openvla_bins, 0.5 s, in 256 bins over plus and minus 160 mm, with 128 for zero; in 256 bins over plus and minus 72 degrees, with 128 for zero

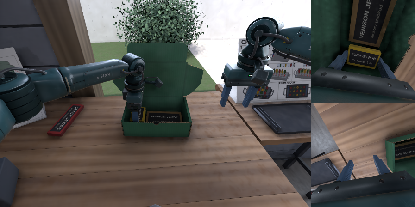R 249 -3 473, -1 79 62, -100 -3 3, 60. L -72 42 603, 0 79 61, -2 61 -79, 84. Base. Camera 451, 0 -79 -61

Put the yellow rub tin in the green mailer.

128 128 128 128 128 128 139 127 142 139 128 128 128 234 128 128 128
